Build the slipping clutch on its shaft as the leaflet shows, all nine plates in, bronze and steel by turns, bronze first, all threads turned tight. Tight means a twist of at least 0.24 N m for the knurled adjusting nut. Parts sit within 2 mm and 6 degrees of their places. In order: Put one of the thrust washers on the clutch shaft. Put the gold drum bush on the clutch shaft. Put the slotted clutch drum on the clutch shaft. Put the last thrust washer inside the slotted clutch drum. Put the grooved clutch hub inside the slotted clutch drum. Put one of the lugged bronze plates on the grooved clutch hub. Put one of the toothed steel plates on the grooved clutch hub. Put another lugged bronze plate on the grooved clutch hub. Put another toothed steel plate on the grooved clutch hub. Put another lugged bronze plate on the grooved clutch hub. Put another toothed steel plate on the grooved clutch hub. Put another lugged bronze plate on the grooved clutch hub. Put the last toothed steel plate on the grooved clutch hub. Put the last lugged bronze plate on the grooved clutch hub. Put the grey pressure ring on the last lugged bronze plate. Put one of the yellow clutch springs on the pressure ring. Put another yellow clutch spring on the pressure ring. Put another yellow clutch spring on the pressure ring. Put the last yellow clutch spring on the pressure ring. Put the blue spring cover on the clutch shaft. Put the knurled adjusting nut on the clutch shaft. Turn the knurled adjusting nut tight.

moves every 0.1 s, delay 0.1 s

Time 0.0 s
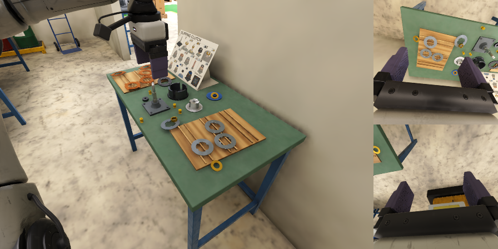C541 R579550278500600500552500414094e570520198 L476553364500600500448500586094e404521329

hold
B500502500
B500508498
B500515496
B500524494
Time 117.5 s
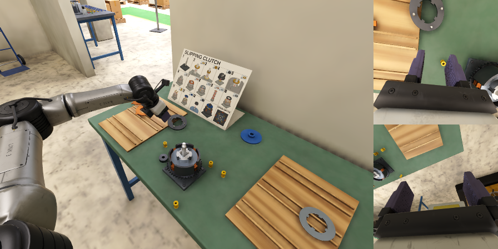C541 R583549274500600500552500415094e574519194 L475624404530589534571502430040e397579339

L476516548
L477517548501500499500
L477517548501500499500
L477517547
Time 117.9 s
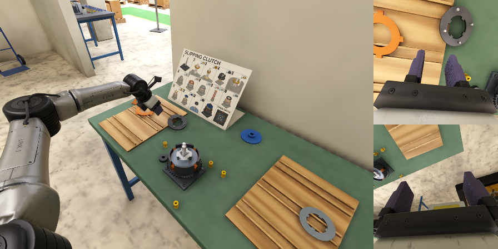C541 R583548274500600500552500415094e574519194 L466630422531589534572501430040e401578341

L478519545500499499500
L481520541
L486520532501500499500
L491518522502500499500e529506509
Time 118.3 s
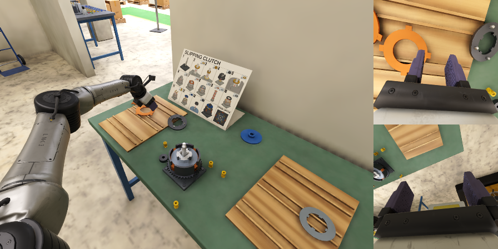C541 R583548274500600500552500415094e574519194 L457638441533588534572500431040e418579349

L495512511
hold
hold
hold
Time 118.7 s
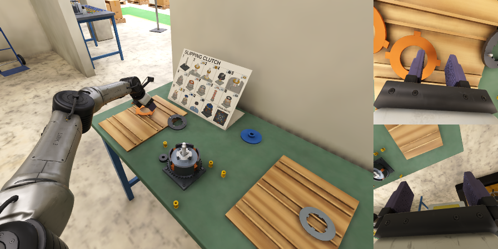C541 R583548274500600500552500415094e574519194 L455641444533587535572500431040e422580350

L501507501499501500500
L502514501498501499500
L502518500
L501517500
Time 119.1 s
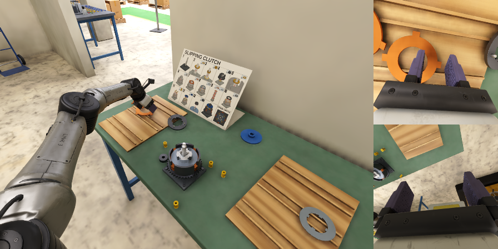C541 R583548274500600500552500415094e574519194 L456646444534588534572499430040e426583351

L500511500
hold
hold
L499500500500500500478
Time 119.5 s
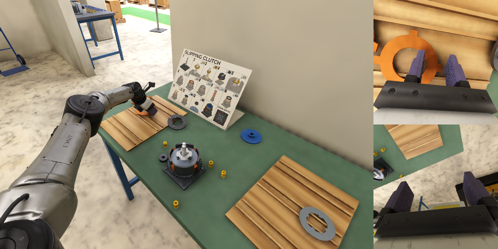C541 R583548274500600500552500415094e574519194 L456649444534588534572499430040e427584351

hold
L500500500
hold
hold
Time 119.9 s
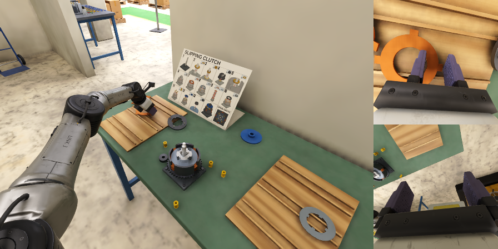C541 R583548274500600500552500415094e574519194 L456649444534588534572499430030e427584351

hold
L500498500
L500491500
L501481499
L504472493501500500500
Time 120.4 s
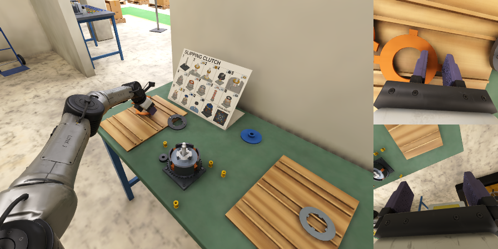C541 R583548274500600500552500415094e574519194 L456647444534588534572498430029e427584351

L509467484
L514466473501501499500
L519469465501501499500
L523472460501500499500
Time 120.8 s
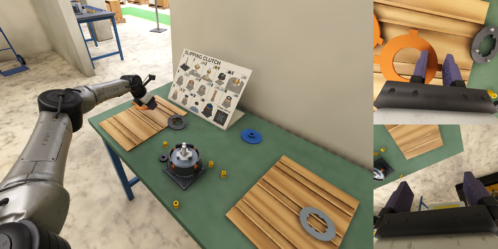C541 R583548274500600500552500415094e574519194 L459635438535587535572499430029e414578347

L525475458501500499500
L525479458
L526481457500501499500
L526483456500501499500
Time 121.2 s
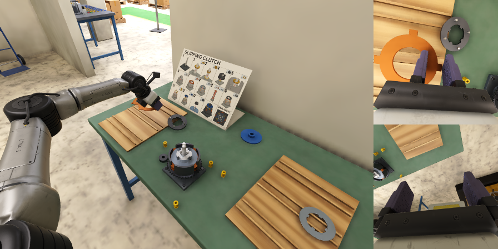C541 R583548274500600500552500415094e574519194 L469624421536586536572500430029e401578341

L526484455501500499500
L526486455e493504494
L526486454500501499500
L527487454500501499500
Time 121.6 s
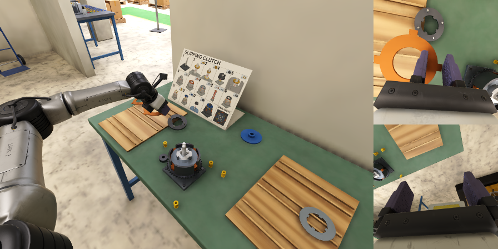C541 R583548274500600500552500414094e574519194 L480618402537585538572500430029e396579338

L526488454
L527489454501500500500
L527490454
L527492453500501499500
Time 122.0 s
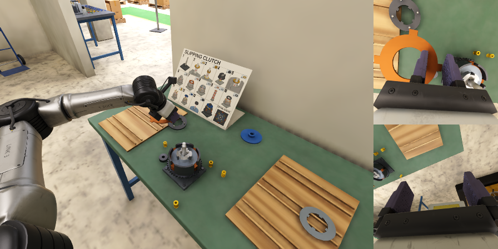C541 R583548274500600500552500415094e574519194 L490612383538584539572500430029e396579338

L527492454500501499500
L527493454
L526495455501500500500
L523498459
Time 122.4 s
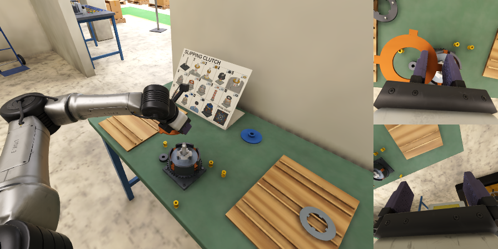C541 R581546278500600500551500414094e571517199 L500607369539583539571500429029e400575348

L519501465501501499500e522492509
L514505476e517494506
L509511486e511497503
L504520494500500500500e506501502
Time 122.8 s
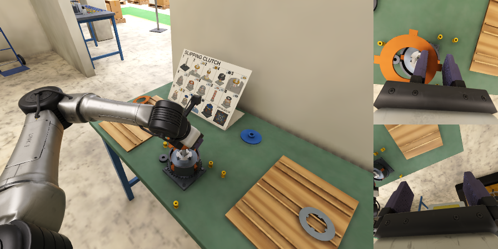C540 R580548275500600500553500415094e572519196 L506609351540582541572500430029e407574346

L501526498
L499529500
L500525500
L500515500
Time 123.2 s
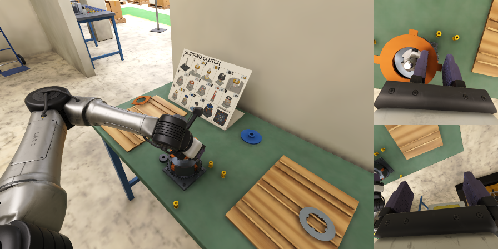C541 R583549274500600500552500415094e574519194 L511619348540582540571500430029e413575347

hold
hold
hold
L499503499498500497500
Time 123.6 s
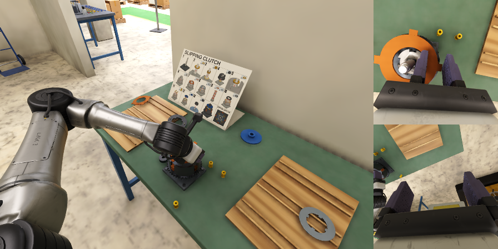C541 R583549274500600500552500415094e574519194 L511623348540582540571500430029e413576347

L499506499496500495500
L499507499497500496500
L500505500
L500502501
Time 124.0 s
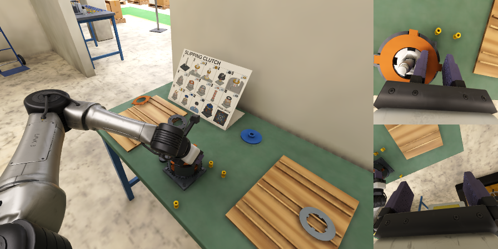C541 R581547278500600500551500414094e571517199 L509624353545581537570493429029e409575352

L499501501500500500510
L499500501500500500508
hold
L500500500
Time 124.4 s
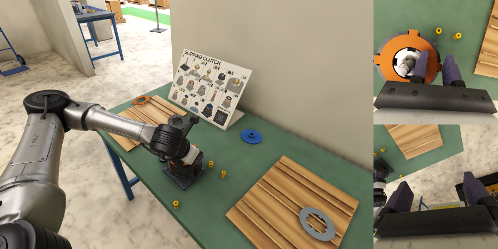C541 R583549274500600500552500415094e574519194 L511626348545581537571493430029e410577346

hold
hold
hold
L501498499
L501495499
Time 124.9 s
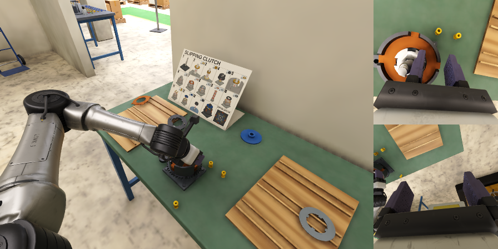C541 R583549274500600500552500415094e574519194 L511626348545581537571493430037e411577346

L501489499
L501484500
L500477500
L500473500500500500497
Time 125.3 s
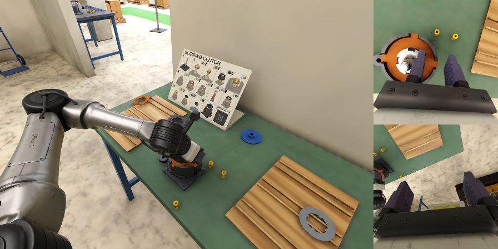C541 R583549274500600500552500415094e574519194 L511619348545581537571493430037e410576346

L503476499
L507484498500501501500
L516495494499501502500
L526503489499501502500
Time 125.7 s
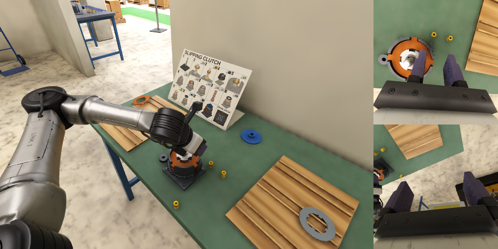C541 R583549274500600500552500415094e574519194 L514613346544582536570494429034e414574347

L537508485499501502500e547488513
L543511483499501502500e556486512
L546511482499501502500
L547512481499501502500
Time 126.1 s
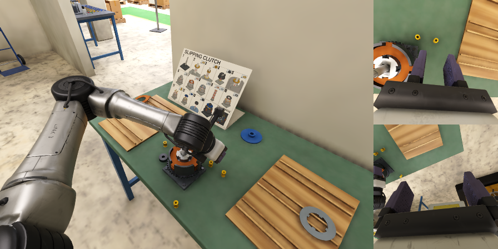C541 R583548274500600500552500414094e574519194 L528615341542584535570495428034e429570352

L548513480499501502500
L548513480499501502500
L547513480499501503500
L547513480499501503500e557498491
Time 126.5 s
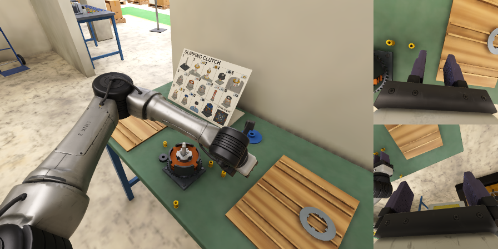C541 R583548274500600500552500415094e574519194 L551621332539586533569497427034e460568352

L547513480499501502500
L547514481499501502500
L546515481499501502500
L547515481499501502500
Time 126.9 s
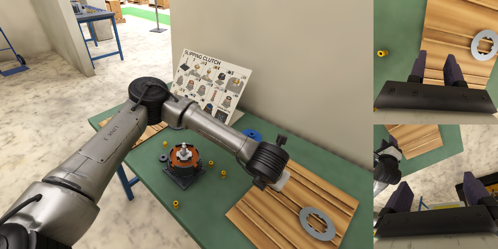C541 R583548274500600500552500415094e574519194 L568627325537588531568498427034e478569348

L547515481499501502500e547507477
L546517481499501502500e546509474
L543517482499501502500e540509474
L538518484499501502500
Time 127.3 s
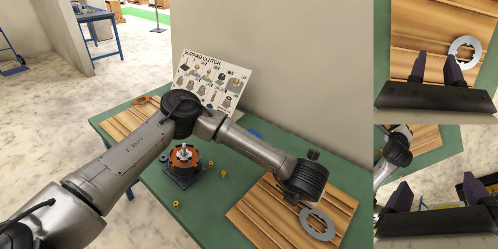C541 R583549274500600500552500415094e574519194 L588634317534589530567499426034e498573339

L529517489499502502500
L520516493
L510510497
L503504499500500500500
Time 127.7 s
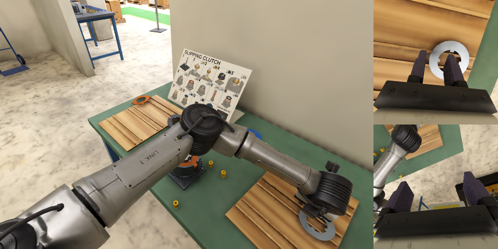C541 R583548274500600500552500415094e574519194 L599640312532591528566500425034e510578330

hold
hold
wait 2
L500506501
L501513502
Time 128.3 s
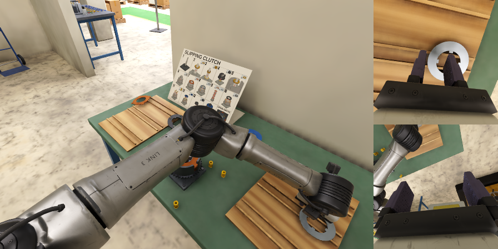C541 R583548274500600500552500415094e574519194 L599641312532591528566500425034e511578329

L500519501
L500518500
L500512500
hold
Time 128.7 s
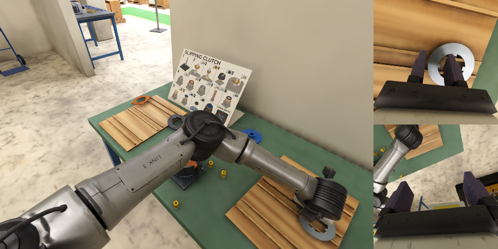C541 R583548274500600500552500415094e574519194 L599648313532591528566500425034e511583328

hold
L500500500500500500479
hold
hold
hold
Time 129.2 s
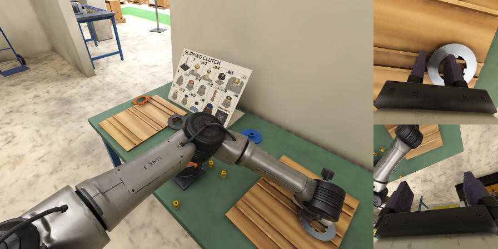C541 R583548274500600500552500415094e574519194 L599648313532591528566500425034e511583328

hold
hold
L500498500
L500490500
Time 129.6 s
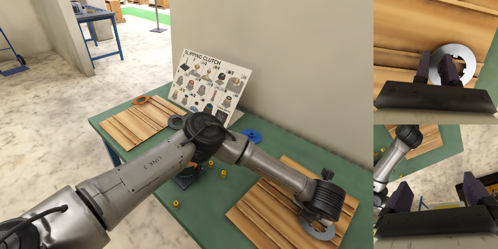C541 R583548274500600500552500415094e574519194 L599648313532591528566500425023e511583328

L499480500
L497468502
L493459504
L486454508500499500500
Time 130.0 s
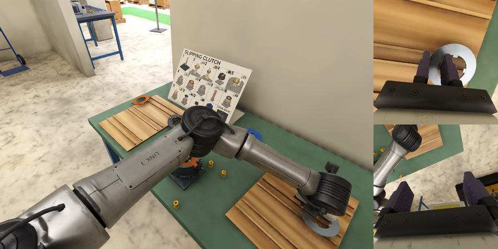C541 R583548274500600500552500415094e574519194 L598636314532591528566500425023e509576331

L479454511e479472516
L472456514e472472519
L466460517e466475521
L461466520500499500500
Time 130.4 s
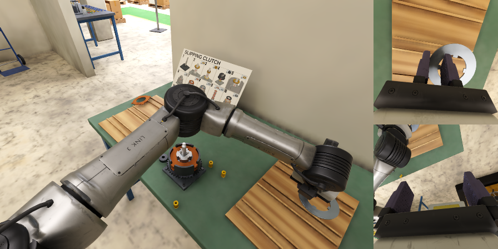C541 R583548274500600500552500415094e574519194 L587618319532590528566500425023e498565338

L458471521
L456475522499499501500
L455478522499499501500
L453482523
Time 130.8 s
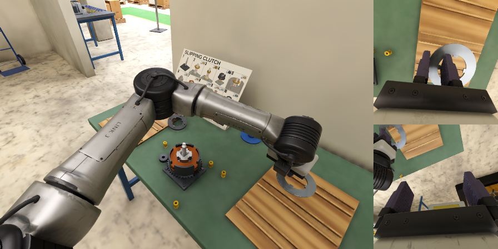C541 R583548274500600500552500415094e574519194 L571608326531591528567500426023e484561345

L452485524500499500500e449495514
L451488525
L451490524500499501500
L450492525500499501500
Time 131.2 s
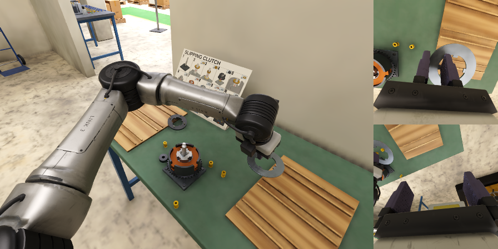C541 R583548274500600500552500415094e574519194 L551602336531590529568500427023e463560351

L450494525500499500500
L450497525
L450498524500499500500
L451500524
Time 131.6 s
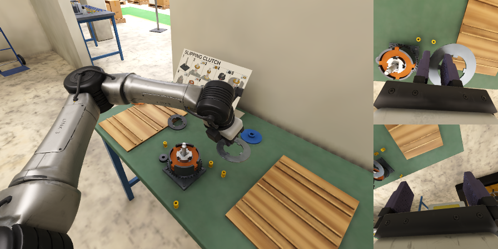C541 R583548274500600500552500415094e574519194 L531600346531590529569500427023e440564352

L451503525500499500500
L451507524
L452510523500499501500
L457514521500498500500
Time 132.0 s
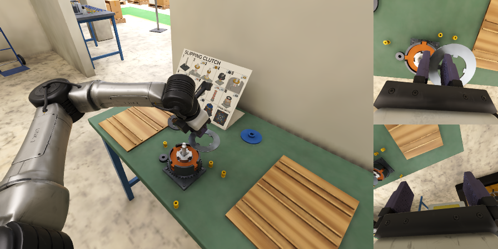C541 R583548274500600500552500415094e574519194 L510602356531590530570500428023e418570349

L464517518
L476520512
L488521506
L496525502
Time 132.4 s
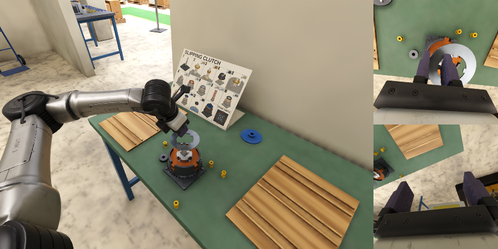C541 R581547278500600500551500414094e571517199 L495609367530590530570500429023e400575348

L499529501
L500529500
L500525500
L500515500
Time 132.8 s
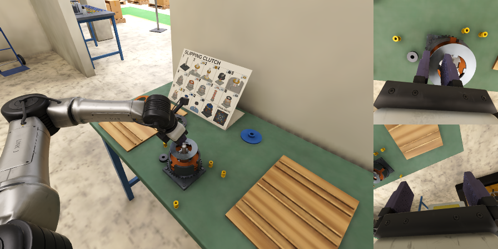C541 R583548274500600500552500415094e574519194 L496622362530590530571500429023e401578342

L500505500
hold
hold
L501503499501499502500
L502507499502499502500
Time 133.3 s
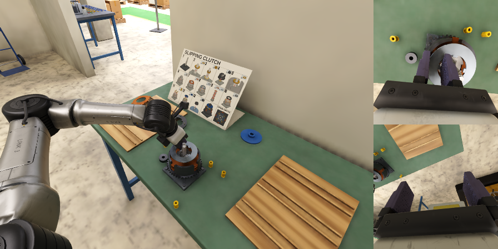C541 R583548274500600500552500415094e574519194 L496624362530590530571500429023e401578341

L502508499
L500506500
L500503500
L500501501500500501500
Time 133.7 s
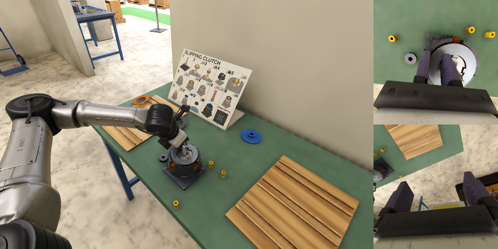C541 R583548274500600500552500415094e574519194 L497627362528590532571503430023e402578342

L500501500
L499501499
L499501500
L500501501
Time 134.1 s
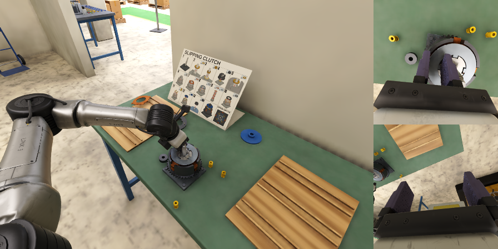C541 R583548274500600500552500415094e574519194 L497627362528591532571503430023e403578342

hold
L499501501500500500510
L499501501500500500506
hold
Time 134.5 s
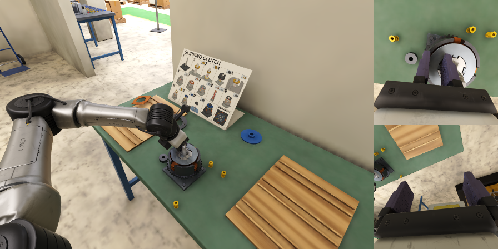C541 R583548274500600500552500415094e574519194 L497627362528591532571503430023e403578342

hold
hold
hold
hold
